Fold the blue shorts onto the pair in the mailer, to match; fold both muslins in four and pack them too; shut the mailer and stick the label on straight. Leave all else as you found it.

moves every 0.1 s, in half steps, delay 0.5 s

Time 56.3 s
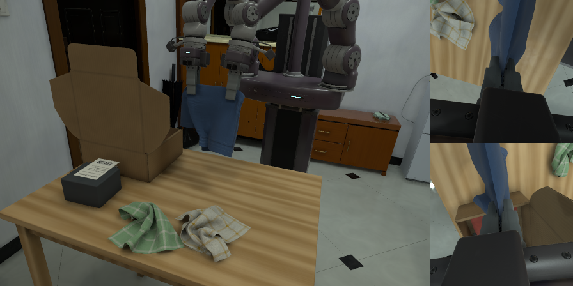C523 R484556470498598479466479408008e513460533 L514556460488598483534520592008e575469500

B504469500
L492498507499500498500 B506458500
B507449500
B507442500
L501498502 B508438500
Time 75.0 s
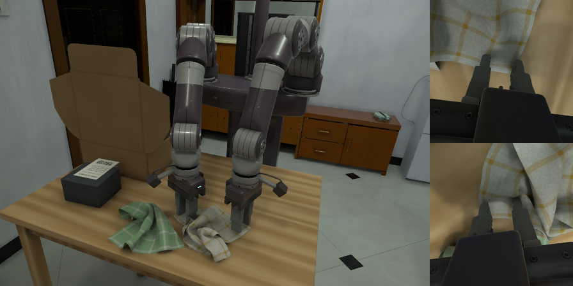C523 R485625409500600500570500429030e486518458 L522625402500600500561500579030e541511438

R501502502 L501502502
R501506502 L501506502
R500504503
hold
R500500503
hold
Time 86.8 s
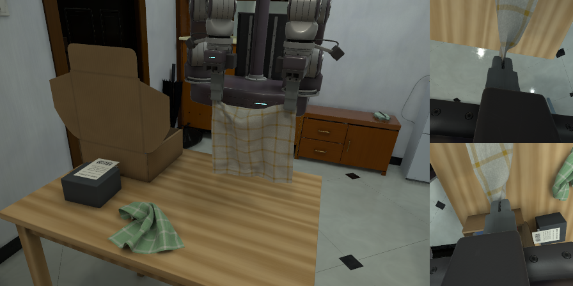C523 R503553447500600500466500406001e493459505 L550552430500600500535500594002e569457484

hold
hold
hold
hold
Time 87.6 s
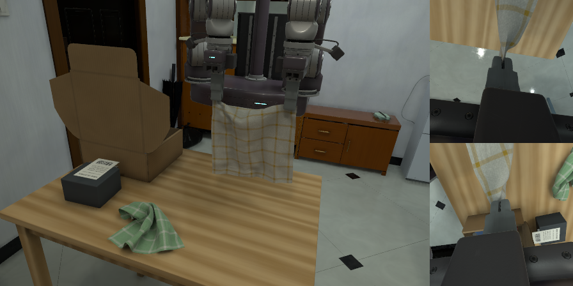C523 R503553447500600500466500406001e493459505 L550552430500600500535500594002e569457484

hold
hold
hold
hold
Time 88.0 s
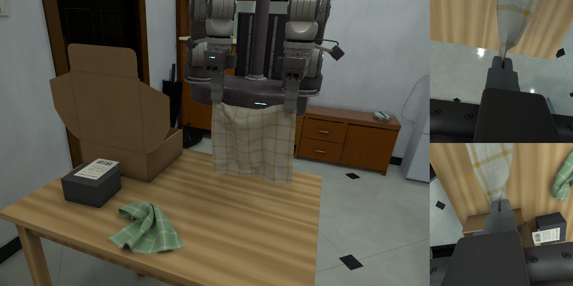C523 R503553447500600500466500406001e493459505 L550552430500600500535500594002e569457484

R504510517 L504510517
R507520533 L510522533
R508526540 L514526541
R508524540 L513524539
R507526539 L513526536
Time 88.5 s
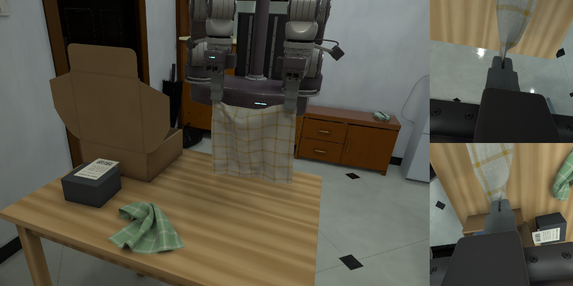C523 R503553447500600500466500406001e493459505 L550552430500600500535500594002e569457484

R507526536 L512526535e502494509
R507526539 L513526536e502494509
R507524539 L513526536e504498507
R507526539 L513526536e505502509
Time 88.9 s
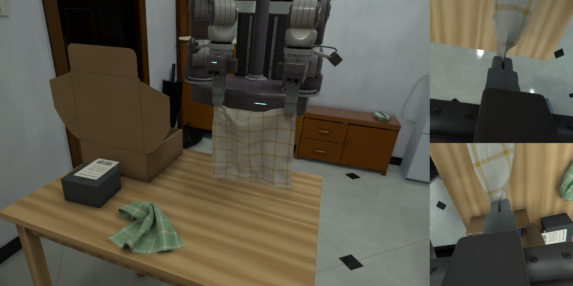C523 R505558454500600500466500406001e493458508 L552558437500600500535500594002e570456487

R506526534 L510524533e502502506
R502528514 L503528513e495506485
R496532493 L497532490e487512464
R492534478 L492534478e485514455
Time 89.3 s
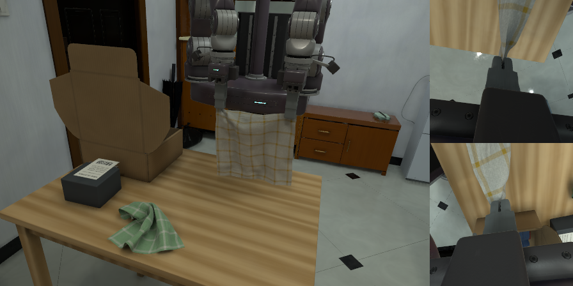C523 R506563461500600499466499406001e494457509 L554563444500600500535500594002e571456488

R490534477 L490532477e483514456
R489528475 L489528475
R489524475 L489524475
R489522472 L489522472
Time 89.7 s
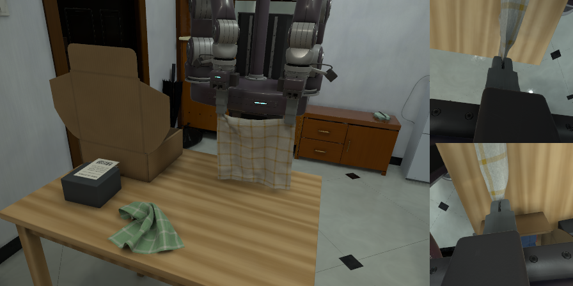C523 R507570465500600499466499406001e495460508 L556570448500600500535499594002e570457486

R489524472 L489522472
R489524472500502500500 L489522472
R488522474 L488522471
R488522474 L488522471
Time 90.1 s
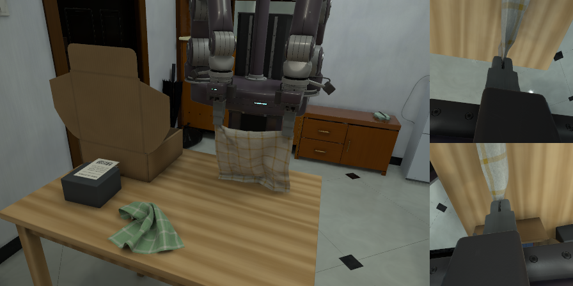C523 R505577460500600500466500406001e496464499 L554577442500600501535499594002e566461476

R489522472 L488522474
R488520471 L488522474
R488520471 L488520471
R488520471 L488518471
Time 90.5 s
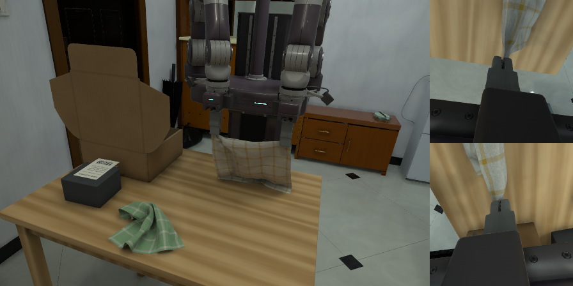C523 R502583453500600501465501406001e495468492 L551582435500600501535499594002e563465468

R487520469 L488518471
R487518469 L487520469
R488520471 L488520468
R488520471 L490518469
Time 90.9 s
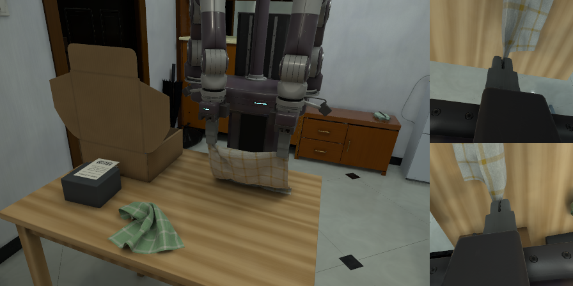C523 R500587447500600501465501406001e495472487 L549587429500600501535499594002e561469463

R488518471 L488518471
R488518468 L487520469
R488520468 L487520469
R487520466 L487520466
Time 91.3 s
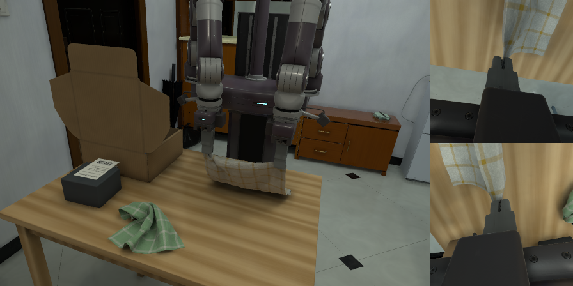C523 R498592440500600501465501406001e493477481 L546592422500600501535499594002e559474457

R485520468 L487520466
R485520468 L487518466
R488518471 L488516471
R493510482 L491510484
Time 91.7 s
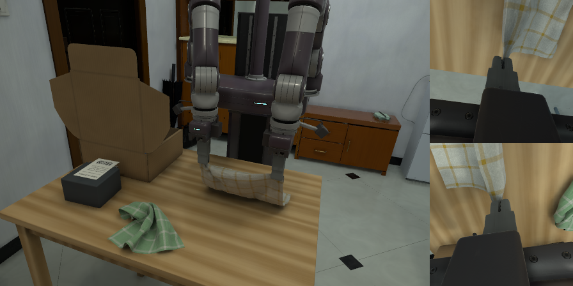C523 R495597432500600501465501406001e492484474 L543597414500600501535499594002e556481450

hold
R500498503 L500498503
hold
hold
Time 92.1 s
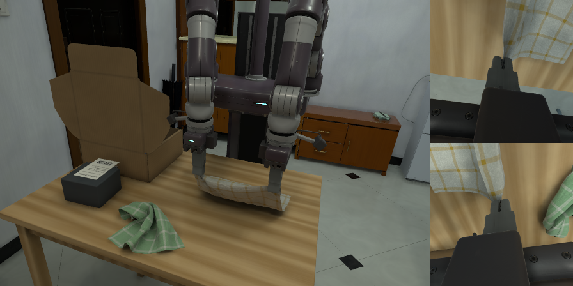C523 R492601426500600501465501406001e490489471 L541601407500600501535499594002e555486446

R505506506 L506506510
R509514511 L511512519
R512516516 L515516524
R512514516 L515514524
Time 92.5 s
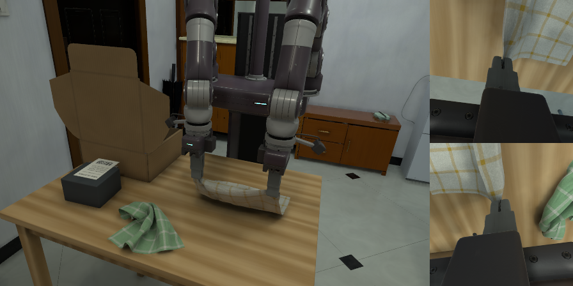C523 R492602424500600500465500406001e490491469 L540602406500600500535500594002e554488444

R513514521 L515514527
R515514527 L513514528
R515512529 L515514529
R515512529 L516512531
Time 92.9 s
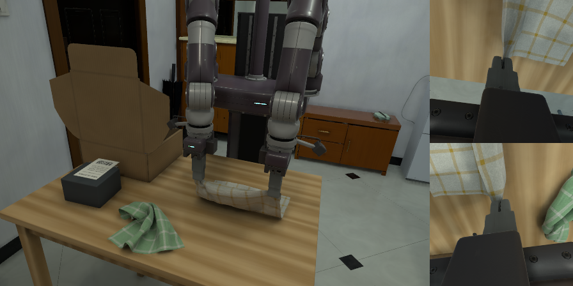C523 R493604425500600500465500406001e490492469 L542604408500600500535500594002e554488444

R515514529 L513512531
R515514529 L513514531
R513516528 L515518529
R513520531 L515520529
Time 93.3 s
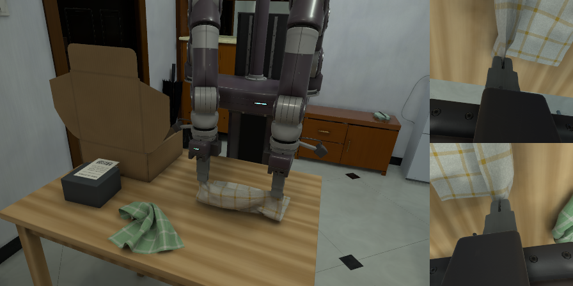C523 R496607430500600500465500406001e492493469 L545607414500600500535500594002e555488445

R515522529 L515522529
R515522529 L515522529
R513522531 L515522529
R515522529 L513522528
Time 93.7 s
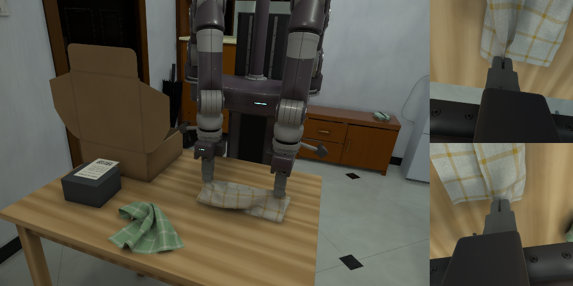C523 R499611437500600500465500406001e495493470 L549611421500600500535500594002e556489445

R513524528 L512524529
R512524526 L511524528
R511524528 L512524526
R508524525 L510522523
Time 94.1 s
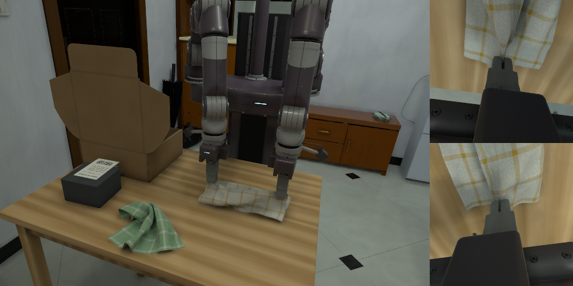C523 R503616442500600500465500406001e498495470 L552616426500600500535500594002e557492444

R506518516 L506518516
R504512507 L502512506
R500510503 L501510504
R498510501 L498510501
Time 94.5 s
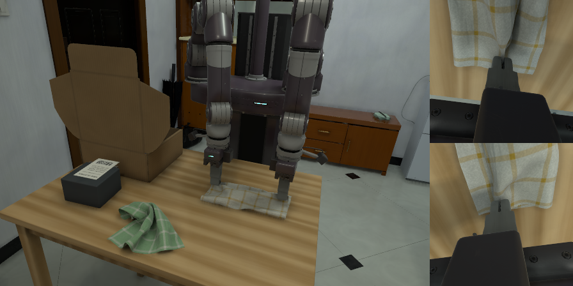C523 R505622448500600500465500406001e501499469 L555622432500600500535500594002e557496443

R498510501e502508487 Le492504475
Le492500475
Le492498475
Le493498474
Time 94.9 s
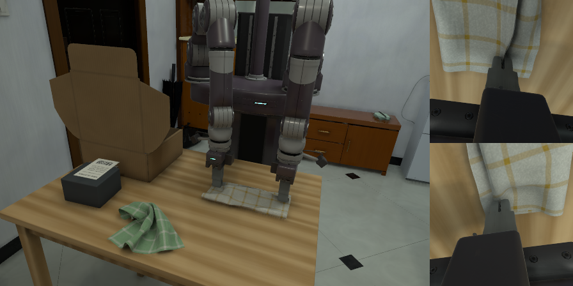C523 R506625450500600500465500406001e502500469 L556625434500600500535500594002e558498442

hold
L500500500
hold
L500494506
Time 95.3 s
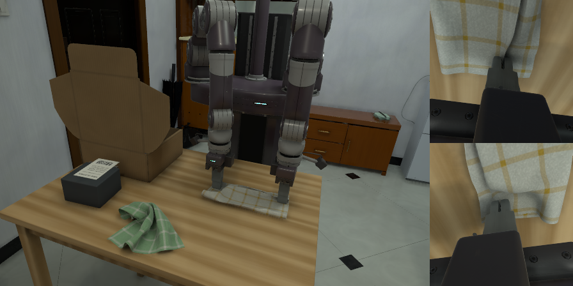C523 R506626450500600500465500406001e502501467 L555626434500600500535500594002e557500442

Re498502501 L499490508e497490497
Re497502503 L499492511e496492493
Re497502503 L500498513e496498493
L501504510
R500500503500500500510 L501506504500500500510
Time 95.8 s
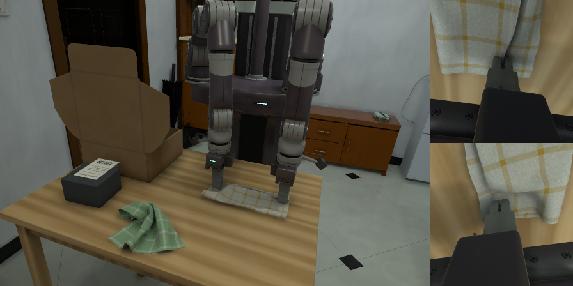C523 R506626450500600500465500406001e502501467 L556626434500600500535500594002e558500442

R500500506500500500507 L501504504500500500506
R501500507500500500505 L501500507
R502500509 L502498509500498500504
R502500509500500500506 L502498509498500501515
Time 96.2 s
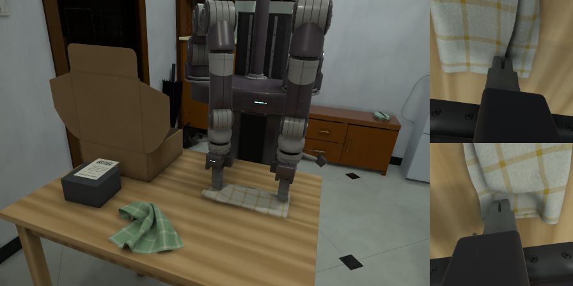C523 R506626450500600500465500406001e502502468 L556625436500600500535500594002e557498441

R502500509 L502498509
R502500509500500500507 L502498509500500500506
R501500510 L502500509
R499500508500500500506 L502500509500500500507
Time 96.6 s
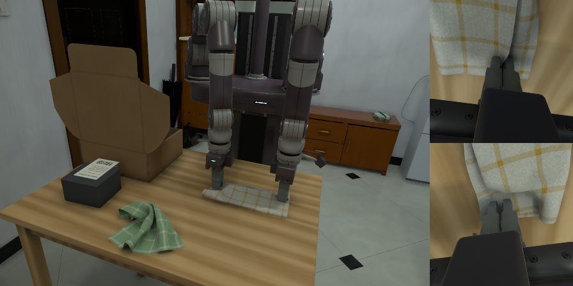C523 R506626450500600500465500406012e502502468 L556626437500600501535499594006e557499441

R501500507 L503498510
R502500509 L502498509
L500498506
hold
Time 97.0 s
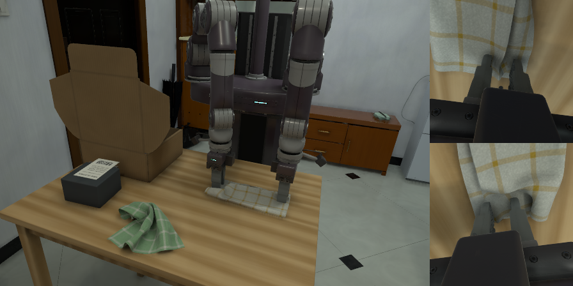C523 R507626452500600500465500406025e503501469 L556626438500600500535500594027e557499441

hold
hold
hold
hold
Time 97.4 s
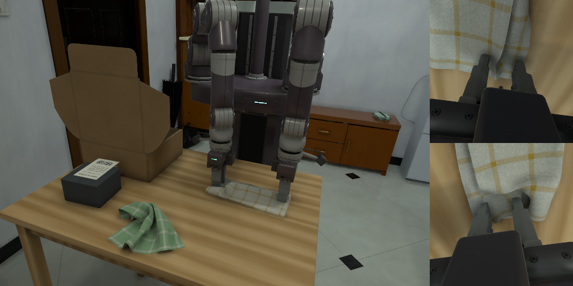C523 R507626453500600500465500406031e503501469 L557626439500600500535500594034e558499441

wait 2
R500480503 L498480501
R500460503 L498460501
R500452500 L500452503
R500452500498500501506 L504452502500500500503
R502442493500510500500 L518444487
R504434486500522500508e495470512 L537434476502500499500e545446540
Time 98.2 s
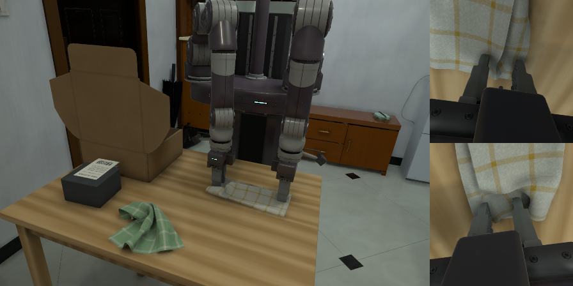C523 R507626453500600501465501406031e503500469 L557626440500600500535500594034e557498442

R505432485500526500500 L546430471502500499500e551448551
R507430486500526500507e496472517 L545430472500500500503e546450542
R507428484500528500500e493458532 L547428472
R505434485500526500500e492464531 L545434472
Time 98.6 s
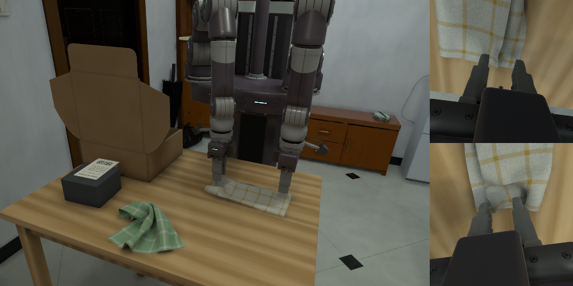C523 R508616453500600500464500407037e502490474 L558615439499600500535501594037e561487446

R502458490500516500500e494480518 L527458482
Re498494504 L510484494
hold
hold
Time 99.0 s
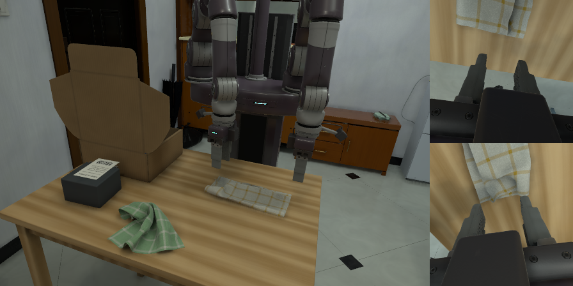C523 R509603450500600500449500414050e502482478 L566603434499600500535501594040e569479454

R508502501500514500500 L506494498
R517504501500528500500 L512492492
R521504500500534500500 L514492488
R520506499500534500503 L514492488
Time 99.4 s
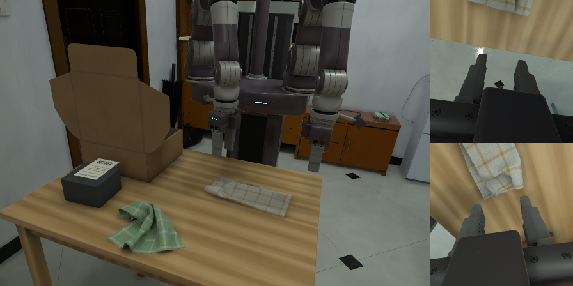C523 R509594447500600500439500421050e501477483 L572594430500600500535500594040e574473458

R518506500500534500500 L515492490
R517506501500534500500 L515490490
R518504500500534500500 L514490488
R518504500500532500500 L512490490
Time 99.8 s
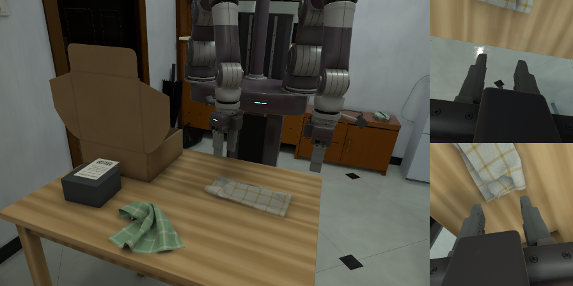C523 R512595447500600500429500430050e502478482 L574593428500600500535500594040e575473458

R518506500500532500500 L515492490
R520506499498534501503 L515492490
R520506499497534500500 L514492488
R518506500499532498500 L514490488
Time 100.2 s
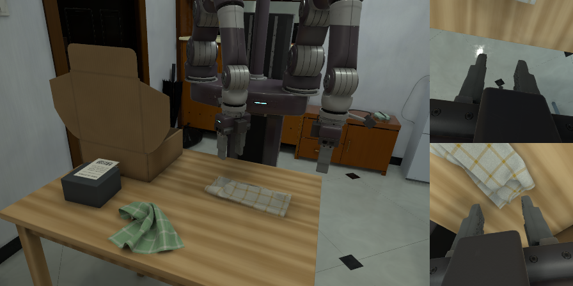C523 R516596447500600500413500450053e505480481 L577591425500600500535500594040e577472458

R518506500500534500500 L513490491
R518504500500534500500 L513492491
R518504500499532498500 L514492488
R518506500499532498503 L514490488
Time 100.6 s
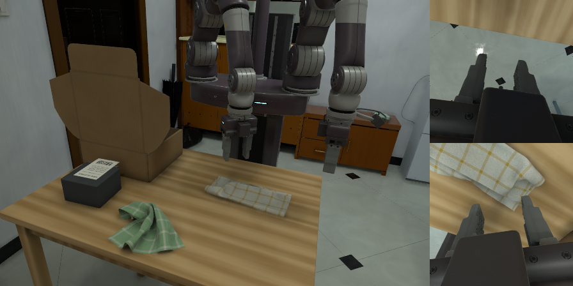C523 R521598446499600500404499473056e508481481 L580590423500600500535500594040e579472457

R518506500500534500500 L513490491
R520504499500534500500 L515492490
R518504500500534500500 L514492488
R517506501500530500500 L512492490
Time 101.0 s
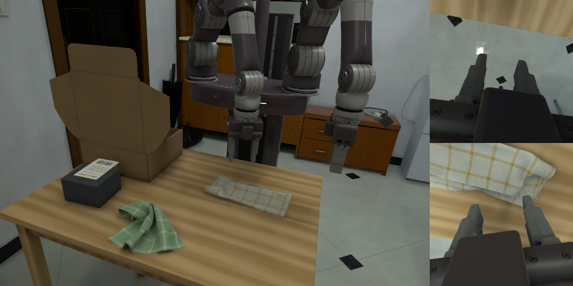C523 R525599446500600500400500498056e511483480 L583589420500600500535500594040e580472457

R511504501500518500500
R503500500499506498500 L501496502
hold
hold
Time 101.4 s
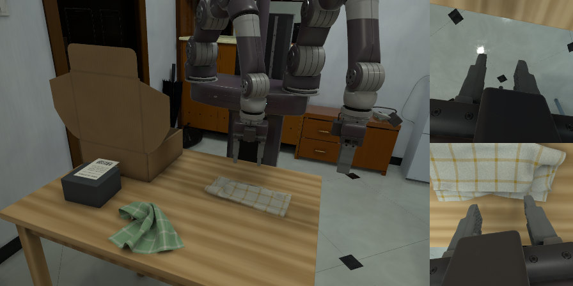C523 R529601445500600500403500524059e514485479 L587587417500600500535500594040e582472456

R491502508500484500497 L488508510
R485506513500468500495 L477518517
R480508514500462500500 L473520521
R480508514500462500500 L471520522500500500497
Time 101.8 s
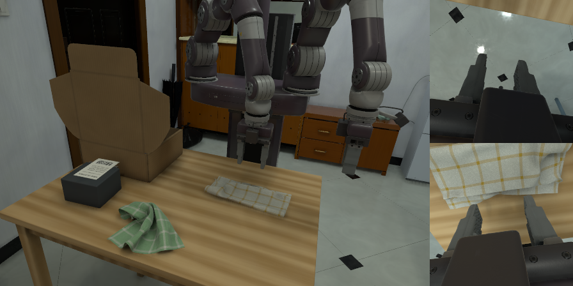C523 R531602445500600500406500535059e514486479 L588586416500600500535500594040e582472456

R480508514500462500500 L471520522
R480510514500462500495 L473520521
R482510513500462500500 L473520521
R480508514500462500500 L473522523
